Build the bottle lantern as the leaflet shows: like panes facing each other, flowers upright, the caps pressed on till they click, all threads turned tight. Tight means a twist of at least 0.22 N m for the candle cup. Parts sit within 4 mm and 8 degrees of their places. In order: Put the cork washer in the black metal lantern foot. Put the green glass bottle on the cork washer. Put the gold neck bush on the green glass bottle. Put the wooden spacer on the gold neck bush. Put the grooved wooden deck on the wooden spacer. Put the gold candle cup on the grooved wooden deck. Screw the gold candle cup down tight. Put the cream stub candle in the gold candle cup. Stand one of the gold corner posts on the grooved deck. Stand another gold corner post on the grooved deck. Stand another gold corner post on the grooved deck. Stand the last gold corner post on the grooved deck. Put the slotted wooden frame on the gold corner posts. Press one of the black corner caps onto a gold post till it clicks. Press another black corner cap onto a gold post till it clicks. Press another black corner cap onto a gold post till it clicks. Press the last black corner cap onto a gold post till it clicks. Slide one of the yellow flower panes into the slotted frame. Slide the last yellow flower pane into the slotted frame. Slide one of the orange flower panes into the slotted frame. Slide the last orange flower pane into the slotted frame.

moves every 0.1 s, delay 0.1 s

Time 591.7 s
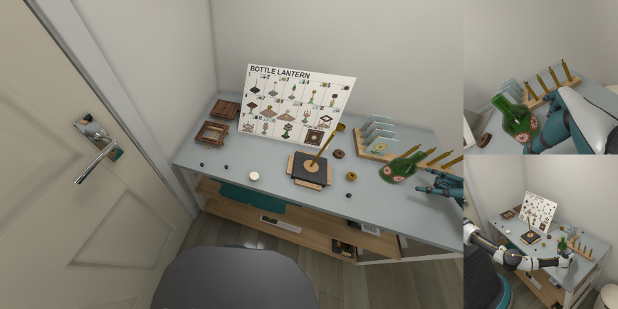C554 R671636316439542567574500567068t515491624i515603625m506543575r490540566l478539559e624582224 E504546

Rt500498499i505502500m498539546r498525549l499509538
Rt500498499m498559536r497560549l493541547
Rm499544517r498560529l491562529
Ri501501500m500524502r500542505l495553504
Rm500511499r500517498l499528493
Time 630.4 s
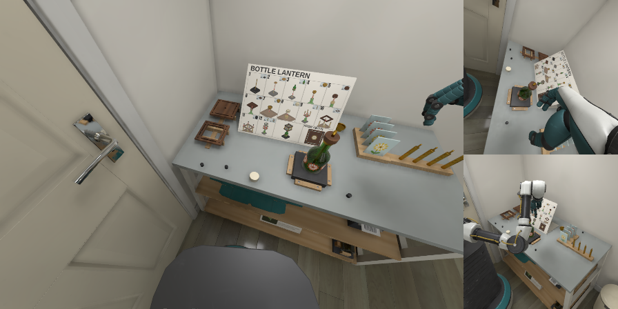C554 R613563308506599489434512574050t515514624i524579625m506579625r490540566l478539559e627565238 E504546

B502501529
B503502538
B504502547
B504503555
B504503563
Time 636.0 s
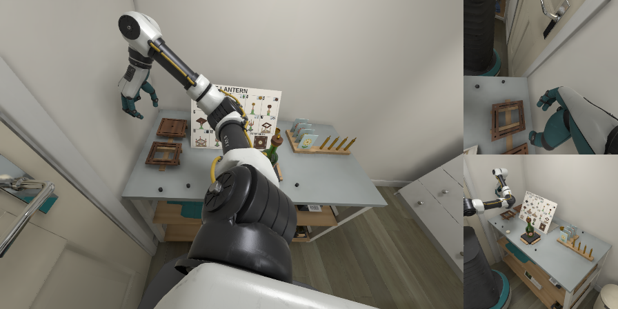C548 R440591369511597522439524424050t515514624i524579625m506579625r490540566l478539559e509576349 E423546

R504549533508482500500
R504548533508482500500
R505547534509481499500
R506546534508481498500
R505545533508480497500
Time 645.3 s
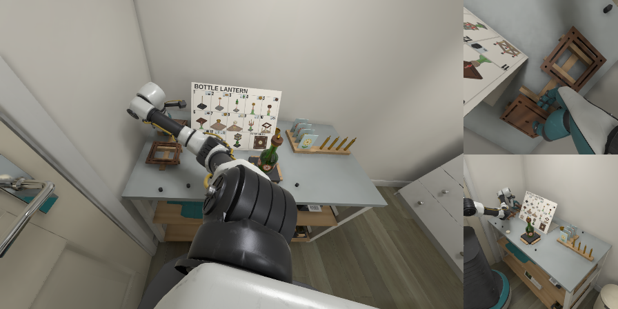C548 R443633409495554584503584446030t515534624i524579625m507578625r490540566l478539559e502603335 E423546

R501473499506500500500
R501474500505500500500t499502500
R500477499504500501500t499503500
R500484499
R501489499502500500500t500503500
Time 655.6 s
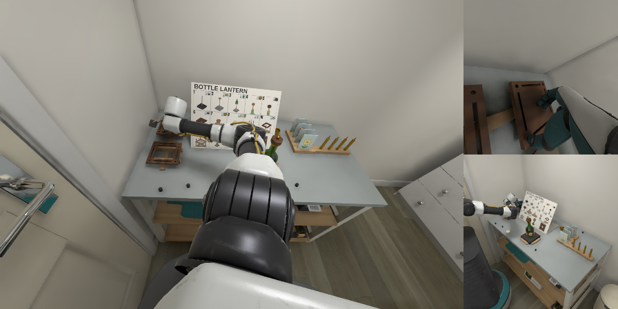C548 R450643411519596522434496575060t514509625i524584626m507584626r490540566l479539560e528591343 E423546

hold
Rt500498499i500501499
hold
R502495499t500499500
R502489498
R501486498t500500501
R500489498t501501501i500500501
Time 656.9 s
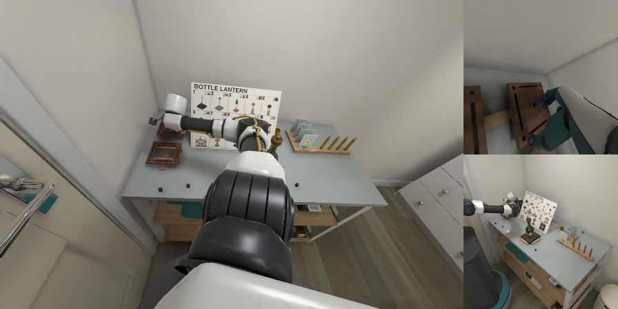C548 R450639411519596522433496574059t515510624i524584626m507583626r490540566l479539560e530586344 E423546

R496488504500484495500t500505499m500497499
R495487505499481494500t501519498i499491499m500490498r500500497l500500498
R495486505499479494500t500507499i499496499m500496499r500500499l500500499
R494486504499479494500t500495501i500501500m500503501r500500501l500500501
R495486504499479493500m500506501l500500501
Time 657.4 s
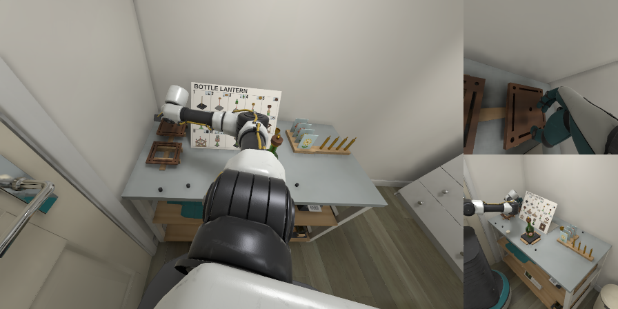C548 R448635413520594526416503554034t516525623i523575625m506573624r490540565l479539558e528582346 E423546

R495488503499479493500r500500501
R495488503499478493500t500498500
R496488503499479494500
R496489502499479494500
R497490501500479494500
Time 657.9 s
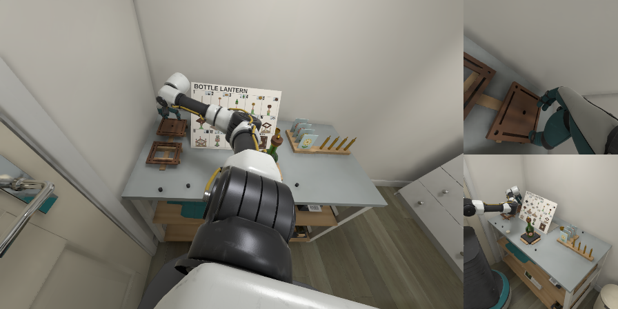C548 R445630416520593531403513522049t515515625i524579626m507579625r490540566l478539559e521584346 E423546

R497492500500478493500
R498492500500479493500
R498494499499479493500
R498495498499479493500
R498496496499479493500
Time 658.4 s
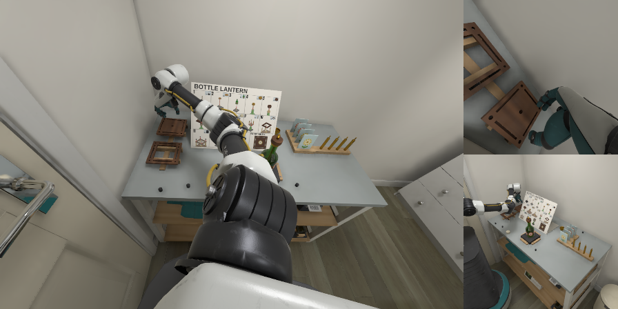C548 R443627417518591537404524488049t515515625i524579626m507579625r490540566l478539559e509587345 E423546

R499496496499479494500
R500498495499479494500
R501499495499479493500
R501500493500479493500
R501501492500479493500
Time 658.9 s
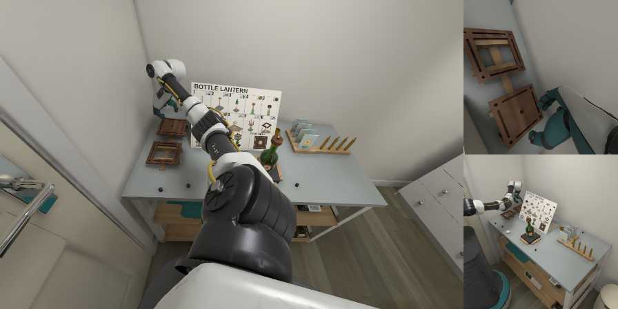C548 R442627416514590541417533455049t515515625i524579626m507579625r490540566l478539559e496585344 E423546

R502503491499479493500
R502503491499479493500
R502504489499479494500
R503505489499479494500
R504506488499479494500
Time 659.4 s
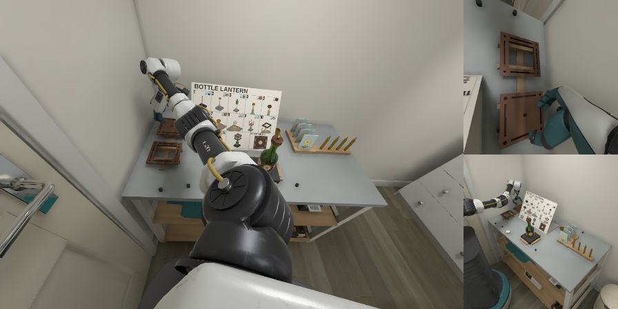C548 R442629413509589544442540429049t515515625i524579626m507579625r490540566l478539559e486582341 E423546

R504507487499479493500
R504508486500479493500
R504508487499479493500
R504508487499479493500
R504507486499480494500
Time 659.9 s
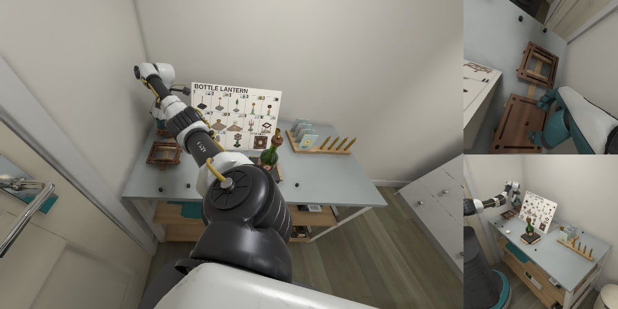C548 R442634408503589545474544414049t515515625i524579626m507579625r490540566l478539559e480582339 E423546

R504507487500482494500
R504506489500485495500
R503503492499490497500
hold
hold
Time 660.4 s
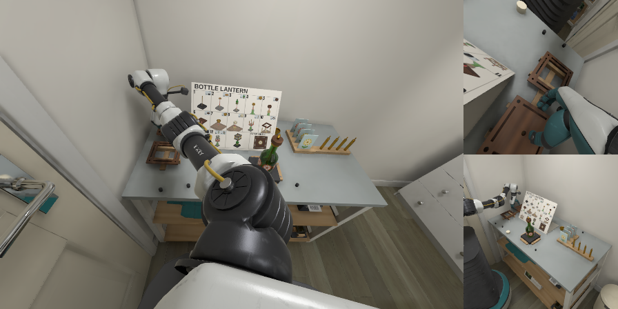C548 R443637404498590544503544410049t515515625i524579626m507579625r490540566l478539559e478584337 E423546

hold
hold
hold
R502498495
hold
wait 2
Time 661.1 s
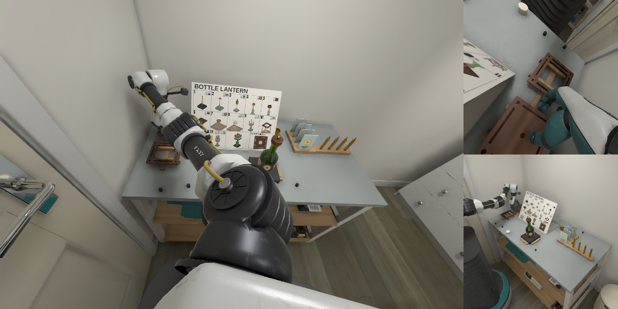C548 R443638403498590543504543410049t515515625i524579626m507579625r490540566l478539559e479586337 E423546

hold
R502505497501500500500
R503512496
R503515496
R502512497
R501509498501499500500
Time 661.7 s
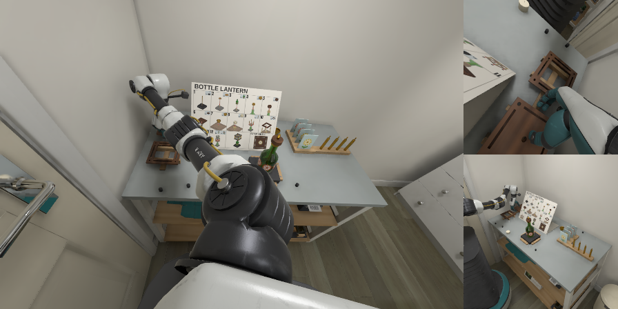C548 R444642403498590544504544410049t515515625i524579626m507579625r490540566l478539559e480588336 E423546

R502506499502500500500
R502503501504500500500
R502502501506500500500
R502500501508500500500
R502499500510500501500
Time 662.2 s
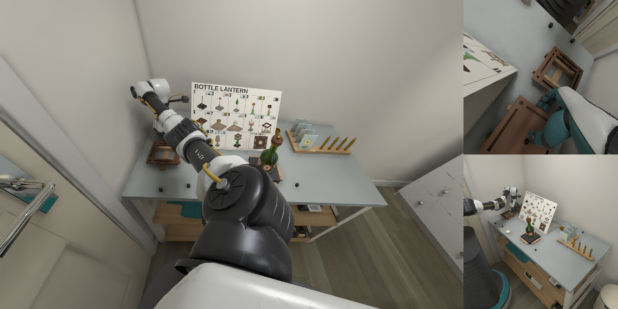C548 R444646404498588548504548412049t515515625i524579626m507579625r490540566l478539559e481590336 E423546

R502498498512500501500
R501498497513500501500
R500497497514500500500
R501496498514500500500
R501497497511500501500
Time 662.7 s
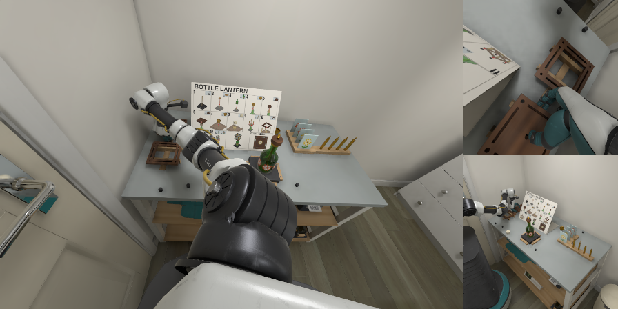C548 R444645405498577564503564423049t515515625i524579626m507579625r490540566l478539559e492600335 E423546

R501497498507500501500
hold
hold
hold
hold
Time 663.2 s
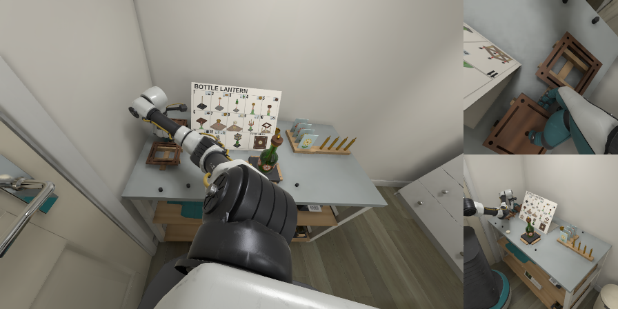C548 R444645405497570572503572430049t515515625i524579626m507579625r490540566l478539559e497603334 E423546

hold
hold
R501498500
Rm500501500
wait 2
R501500497502500500500t500505500i500495500m500495500
R501501496503500500500
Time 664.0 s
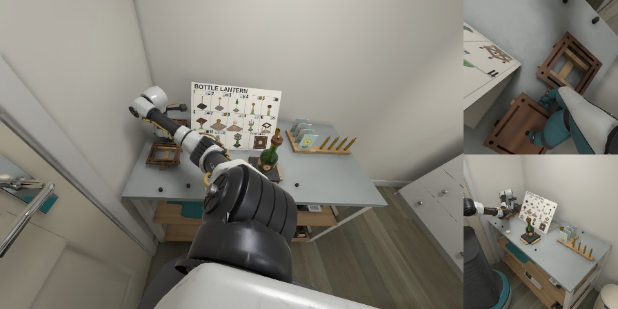C548 R444645405497570571503572430049t515515625i524579626m507579625r490540566l478539559e497603334 E423546

R501502495504499500500t500505500i500494500m500495500
R500501496504500500500t500505500i500495500m500496500
R500501498504500500500t500506499i500496499r500500499
R500501501504500500500t501523494i499489497m499490497r500500497l501500498
R500500503t503536486i498481494m499484494
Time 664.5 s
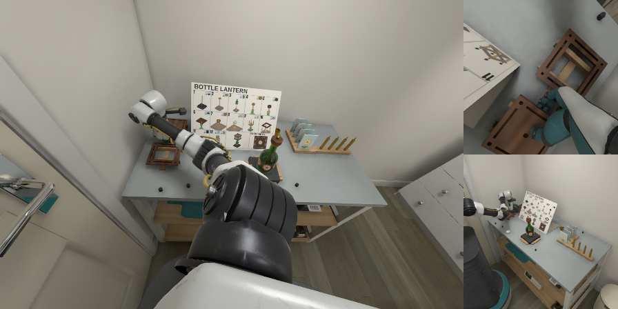C548 R443646404497566575503575434030t515524624i524570625m506569625r490540566l478539559e499605334 E423546

R500499503t499495501i500502501m500503501r500500501l500500501
R500497502t499484504i501507502m501508503
R501498502t499481504i501508502m501509503
R501498502t500491501i500503500m501508502
Rt500499500
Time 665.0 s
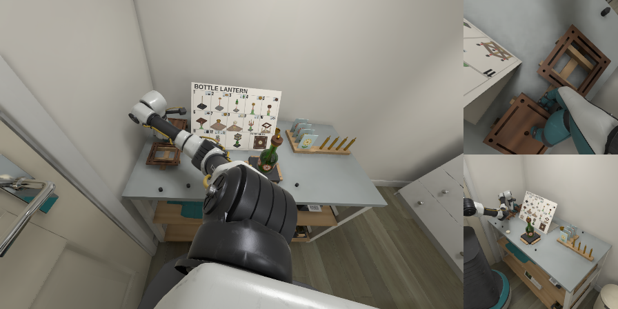C548 R443646406496564577503577436034t515521625i524572626m506569625r490540566l478539560e499605333 E423546

Rt500503500i500499500m500506501
hold
Rm500506501
hold
R501500499501500500500m500506501
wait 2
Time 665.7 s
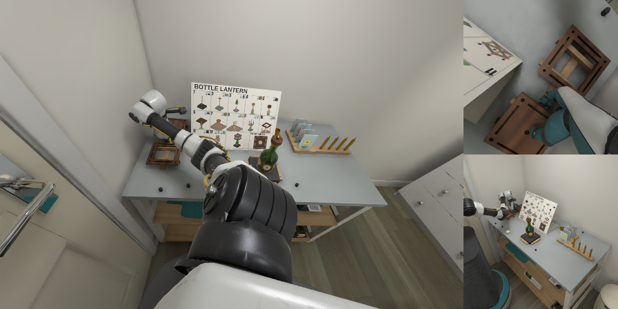C548 R443646406496564577503577436033t515523625i524571626m506570625r490540566l478539560e498605333 E423546

hold
Rt500506500i500499500m500497501
Rm500496500
Rt500506500m500495500
Rt500505500m500495500
Rt500505500m500499500
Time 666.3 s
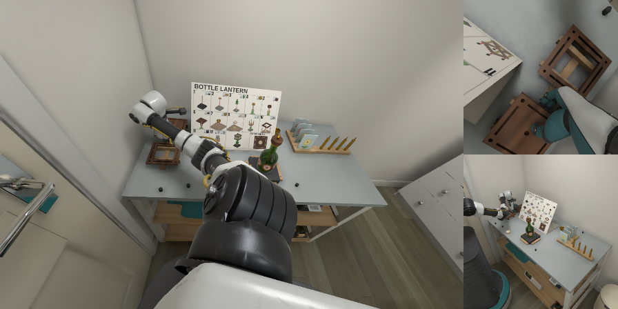C548 R443646406496564577503577436025t515528625i524570625m506566625r490540566l478539560e498605333 E423546

Rt500505500m500501500
Rt500505500
Rt500503500
Rt501508497i499495499m500494498r500500499l501500499
Rt502517493i499490498m499489496r500500497l501500497
Rt502523490i499487497m499485494
Ri499490497r500500497l501500497
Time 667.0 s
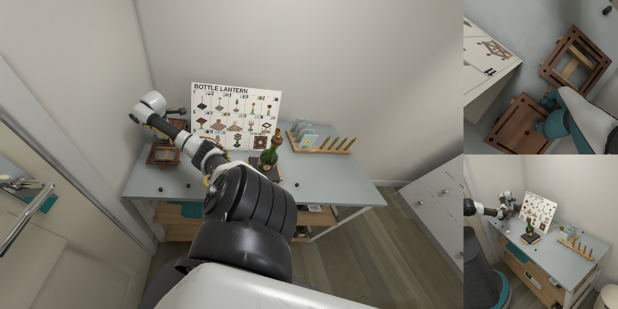C548 R443646406497564577503577436014t516536624i523567625m506564625r490540565l479539559e498605333 E423546

Rr500500497l501500497
R501498499t502521491r500500497
R500496499r500500497l500500498
R501494499500500500500r500500497l500500498
R501492499
